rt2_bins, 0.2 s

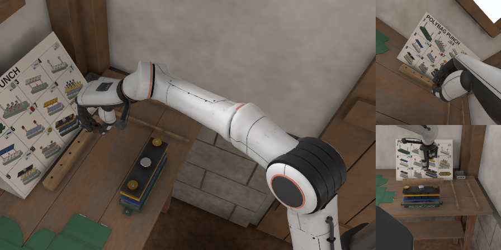R 350 -656 164, 6 -6 -100, 68 -73 8, 14, tips 22 48 177, 33 82 178, 9 84 178, -15 61 80, -31 59 72. Base. Camera 466 -17 997, -35 -52 -78, -90 42 12

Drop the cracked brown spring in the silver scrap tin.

0 111 98 123 114 116 124 255 127 130 127 128 128 128 128 127 127 128 128 128 128 128 128 128 128 128
